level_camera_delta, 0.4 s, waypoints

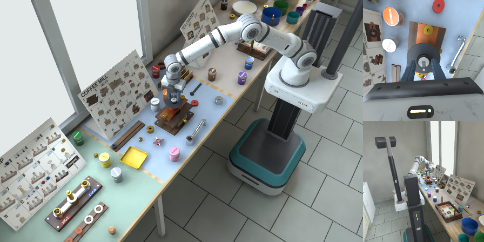R -38 1231 1130, 0 100 0, 94 0 -35, 38. Base. Camera 1410, 0 78 62, 100 0 0

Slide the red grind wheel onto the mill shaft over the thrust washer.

R533473531500500500520 B500500500
